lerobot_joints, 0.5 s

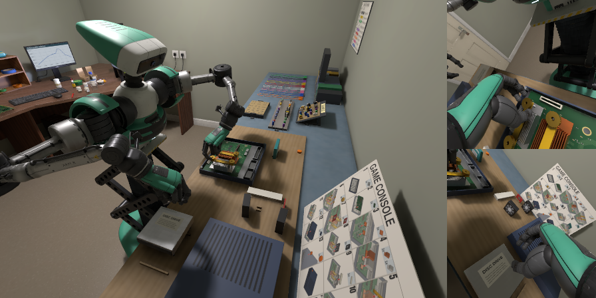R joints 109 105 -87 133 94 -63 5, 398 -324 163, 0 0 -100, 91 42 0, 32, tips 15 23 125, 23 71 126, 6 70 126, -10 40 66, -22 39 60. L joints 108 41 -103 108 129 -64 -71, 382 25 85, 1 -2 -100, 60 80 0, 27, tips 19 -27 124, 25 -71 126, 6 -67 125, -10 -42 57, -22 -41 52. Torso joints 206. Base. Camera 697 -702 644, -29 78 -55, 94 34 -1
{"right_j1.pos": 109.1, "right_j2.pos": 105.0, "right_j3.pos": -86.8, "right_j4.pos": 133.4, "right_j5.pos": 93.7, "right_j6.pos": -63.4, "right_j7.pos": 4.8, "right_grip.pos": 33, "right_thumb_x.pos": 15.2, "right_thumb_y.pos": 23.3, "right_thumb_z.pos": 124.6, "right_index_x.pos": 23.3, "right_index_y.pos": 70.7, "right_index_z.pos": 125.9, "right_middle_x.pos": 5.8, "right_middle_y.pos": 70.1, "right_middle_z.pos": 125.5, "right_ring_x.pos": -9.9, "right_ring_y.pos": 40.1, "right_ring_z.pos": 66.4, "right_little_x.pos": -21.6, "right_little_y.pos": 38.8, "right_little_z.pos": 59.6, "left_j1.pos": 108.0, "left_j2.pos": 40.6, "left_j3.pos": -102.6, "left_j4.pos": 108.1, "left_j5.pos": 128.6, "left_j6.pos": -64.2, "left_j7.pos": -71.2, "left_grip.pos": 28, "left_thumb_x.pos": 19.0, "left_thumb_y.pos": -26.8, "left_thumb_z.pos": 124.4, "left_index_x.pos": 25.0, "left_index_y.pos": -70.8, "left_index_z.pos": 125.5, "left_middle_x.pos": 6.1, "left_middle_y.pos": -67.2, "left_middle_z.pos": 124.9, "left_ring_x.pos": -10.0, "left_ring_y.pos": -41.7, "left_ring_z.pos": 57.0, "left_little_x.pos": -22.0, "left_little_y.pos": -40.9, "left_little_z.pos": 51.6, "t1.pos": 206.1, "forward.pos": 0.0, "left.pos": 0.0, "turn_left.pos": 0.0}

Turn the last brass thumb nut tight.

{"right_j1.pos": 109.1, "right_j2.pos": 104.9, "right_j3.pos": -86.8, "right_j4.pos": 133.2, "right_j5.pos": 93.7, "right_j6.pos": -63.4, "right_j7.pos": 4.7, "right_grip.pos": 33, "right_thumb_x.pos": 15.4, "right_thumb_y.pos": 23.4, "right_thumb_z.pos": 124.6, "right_index_x.pos": 23.3, "right_index_y.pos": 70.6, "right_index_z.pos": 125.9, "right_middle_x.pos": 5.8, "right_middle_y.pos": 70.2, "right_middle_z.pos": 125.5, "right_ring_x.pos": -9.9, "right_ring_y.pos": 40.0, "right_ring_z.pos": 65.9, "right_little_x.pos": -21.4, "right_little_y.pos": 38.7, "right_little_z.pos": 59.7, "left_j1.pos": 121.7, "left_j2.pos": 48.3, "left_j3.pos": -112.5, "left_j4.pos": 121.9, "left_j5.pos": 114.4, "left_j6.pos": -42.9, "left_j7.pos": -26.7, "left_grip.pos": 35, "left_thumb_x.pos": 15.4, "left_thumb_y.pos": -22.5, "left_thumb_z.pos": 124.4, "left_index_x.pos": 23.8, "left_index_y.pos": -71.4, "left_index_z.pos": 125.3, "left_middle_x.pos": 6.6, "left_middle_y.pos": -71.2, "left_middle_z.pos": 125.0, "left_ring_x.pos": -10.0, "left_ring_y.pos": -40.1, "left_ring_z.pos": 63.8, "left_little_x.pos": -21.4, "left_little_y.pos": -39.1, "left_little_z.pos": 57.5, "t1.pos": 205.8, "forward.pos": -0.1, "left.pos": 0.0, "turn_left.pos": 0.0}
